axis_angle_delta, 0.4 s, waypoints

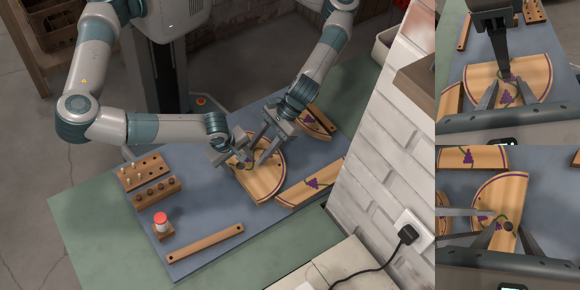R 588 -168 824, 6 35 -94, -15 -93 -35, 64. L 597 -111 831, -9 -57 -81, -99 16 0, 50. Base. Camera 1107 -699 1966, -44 37 -81, 65 76 -1

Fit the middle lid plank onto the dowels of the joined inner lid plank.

right position: -0.4 -1.4 4.1; rotation: -0.04 0.69 0.72 3.0; gripper: 6.4
left position: 0.2 -0.2 0.7; rotation: -0.63 0.77 -0.12 0.1
base: 0.0 0.0 0.0
